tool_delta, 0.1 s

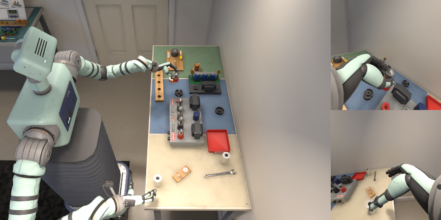R -87 994 349, 28 57 77, 94 0 -34, 81, tips 13 -10 103, 18 89 104, 3 90 105. L 63 1003 1003, 73 50 -46, -54 0 -84, 21, tips 13 -22 104, 17 -56 105, 3 -56 105. Base. Camera 1262, 0 80 60, 100 0 0

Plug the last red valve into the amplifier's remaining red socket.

R500500500500500500500t500500500 L469506540508500495485t501486496i500509498m500505498 B500500500
